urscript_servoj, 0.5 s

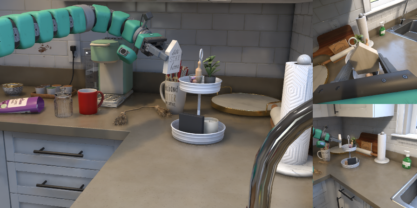R joints -13 27 -6 1 -64 33 -93, 821 14 274, 30 -86 -41, -94 -33 1, 73. Torso joints 419. Camera 108 -942 424, 55 80 -26, 83 -56 1
servoj([-0.2336, 0.4657, -0.1068, 0.0179, -1.1201, 0.5721, -1.6229])
rq_move(87)
set_torso([0.419])

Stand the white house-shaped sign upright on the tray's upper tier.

servoj([-0.2882, 0.5314, -0.0458, -0.0606, -1.2475, 0.5314, -1.7935])
rq_move(109)
set_torso([0.421])
